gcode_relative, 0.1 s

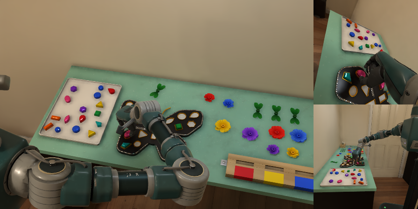R 487 -100 822, 1 4 -100, 36 93 4, 18, tips 16 23 124, 15 68 125, 7 44 65, -10 42 57, -22 41 52. Base. Camera -218 -618 1967, 57 31 -76, 44 -90 -4

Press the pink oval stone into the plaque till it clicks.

G91 G1 X2.6 Y5.7 Z1.0
M100 (middle) -1.0 -0.7 1.9
M100 (ring) 0.1 0.4 -1.1
M100 (little) 0.9 -2.3 1.0
